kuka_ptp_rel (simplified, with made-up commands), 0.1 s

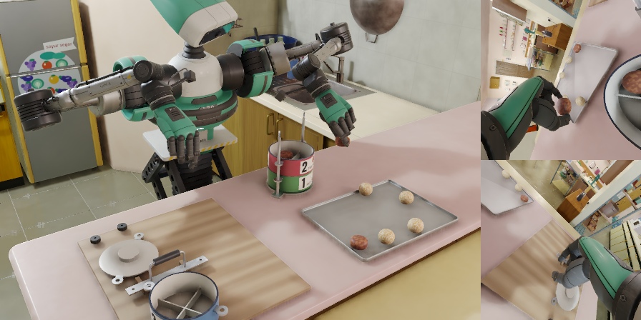R joints 105 74 -74 123 83 -81 39, 457 -238 202, -1 0 -100, 98 18 -1, 13, tips 15 27 124, 15 66 125, 6 43 74, -10 40 66, -22 39 60. L joints 133 58 -114 124 66 -77 42, 496 219 164, 13 43 -89, -96 29 0, 22, tips 15 -22 124, 15 -73 125, 7 -44 71, -9 -41 63, -21 -40 57. Torso joints 259. Base. Camera 1362 -645 701, -76 47 -45, 53 85 -1

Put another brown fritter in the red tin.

R: PTP_REL {A1 -0.08, A2 0.02, A3 -0.06, A4 0.01, A5 -0.06, A6 0.09, A7 0.00}
R: GRIP(12.2)
L: PTP_REL {A1 0.51, A2 -1.13, A3 0.21, A4 3.13, A5 0.36, A6 -1.65, A7 3.76}
L: GRIP(6.8)
